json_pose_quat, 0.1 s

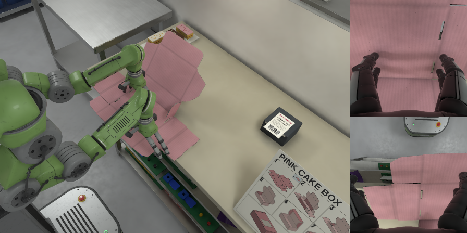R 439 -164 913, -1 -1 -100, -6 100 -1, 126, tips 19 -101 127, 18 101 130, -18 101 129, -18 -103 129. L 558 60 905, -1 0 -100, -6 100 0, 126, tips 18 73 147, 18 -71 148, -18 -73 147, -18 73 147. Base. Camera 64 -734 1958, 41 45 -79, 75 -66 2
{"right": {"position": [0.439, -0.164, 0.913], "rotation": [0.007, 0.029, -1.000, 0.003], "gripper": 0.126, "thumb": [0.019, -0.101, 0.127], "index": [0.018, 0.101, 0.130], "middle": [-0.018, 0.101, 0.129], "ring": [-0.018, -0.103, 0.129]}, "left": {"position": [0.558, 0.060, 0.905], "rotation": [0.003, 0.030, -1.000, 0.000], "gripper": 0.126, "thumb": [0.018, 0.073, 0.147], "index": [0.018, -0.071, 0.148], "middle": [-0.018, -0.073, 0.147], "ring": [-0.018, 0.073, 0.147]}, "base": [0.000, 0.000, 0.000]}

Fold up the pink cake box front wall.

{"right": {"position": [0.406, -0.152, 0.906], "rotation": [-0.086, 0.029, -0.996, -0.003], "thumb": [0.019, -0.102, 0.127], "index": [0.018, 0.103, 0.128], "middle": [-0.018, 0.103, 0.129]}, "left": {"position": [0.561, 0.060, 0.897], "rotation": [0.001, 0.031, -1.000, -0.001], "thumb": [0.018, 0.074, 0.147], "index": [0.018, -0.073, 0.147], "middle": [-0.018, -0.074, 0.146]}}
